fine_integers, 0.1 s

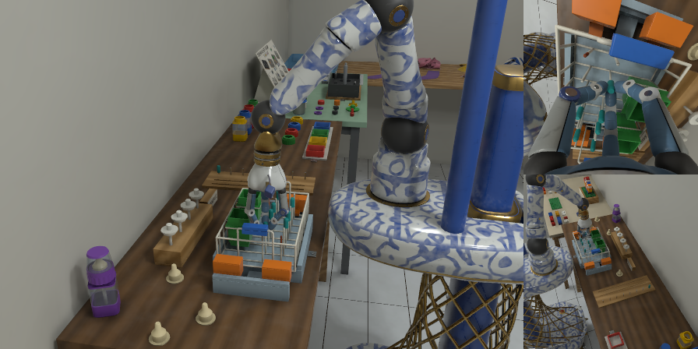R 358 219 119, 1 7 -100, 98 -22 -1, 7, tips 0 -13 146, 11 7 147, -6 4 146. Base. Camera 121 1182 686, 23 -88 -41, -97 -24 -1
35752,21922,11870,-24136,-19326,-775,669,0,-1303,14633,1132,738,14697,-640,389,14625,0,0,0

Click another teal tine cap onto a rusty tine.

35732,21905,11891,-24142,-19341,-782,880,0,-1459,14634,1192,695,14681,-718,428,14634,-1,-13,-2
